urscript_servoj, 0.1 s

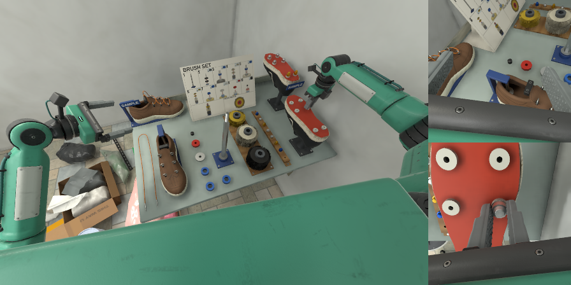R joints 56 60 -58 70 74 -85 167, 629 -573 193, 1 0 -100, 32 -95 1, 18. L joints 10 35 2 124 74 -70 137, 550 230 353, 55 -71 -44, -83 -47 -29, 110. Torso joints 787. Base. Camera 125 -14 765, 54 -10 -83, -18 -98 0
servoj([0.9791, 1.0495, -1.0186, 1.2182, 1.2918, -1.4823, 2.9109]) # right
rq_move(214) # right
servoj([0.1812, 0.6095, 0.0344, 2.1672, 1.2839, -1.2201, 2.3846]) # left
rq_move(0) # left
set_torso([0.787])
set_base([0.000, 0.000, 0.0000])

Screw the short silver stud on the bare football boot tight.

servoj([0.9812, 1.0483, -1.0192, 1.2164, 1.2928, -1.4845, 2.9024]) # right
rq_move(179) # right
